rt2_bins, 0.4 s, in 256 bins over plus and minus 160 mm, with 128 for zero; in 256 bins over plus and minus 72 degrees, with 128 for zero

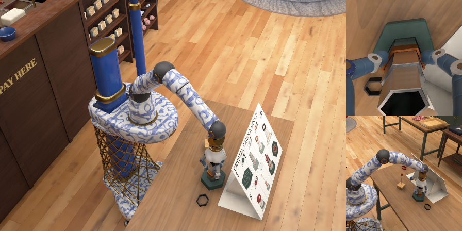R 574 -111 72, 0 0 -100, 96 28 0, 50, tips 0 -32 146, 28 17 146, -29 17 146. Base. Camera 1087 -1041 1387, -45 57 -68, 80 60 -3

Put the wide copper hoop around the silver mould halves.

0 128 128 129 128 128 128 151 128 106 136 155 144 141 101 144 141 128 128 128
